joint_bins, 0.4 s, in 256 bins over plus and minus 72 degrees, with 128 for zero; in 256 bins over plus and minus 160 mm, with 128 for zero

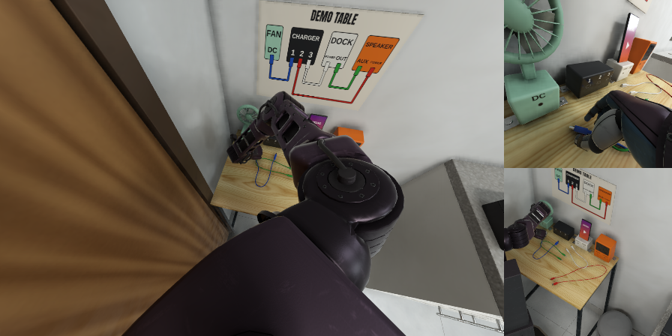R joints 67 38 -130 75 -133 69 17, 455 -376 873, 43 -18 -88, -44 -90 -4, 15, tips 12 20 105, 13 59 106, 5 36 62, -8 33 55, -18 33 50. Torso joints 856. Base. Head -42 60. Camera 100 -48 1560, 37 -33 -87, -67 -74 0

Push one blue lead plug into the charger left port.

131 130 128 133 128 130 128 48 128 128 128 128 128 128 128 128 128 128 128 128 128 128 128 128 128 128 128 128 128
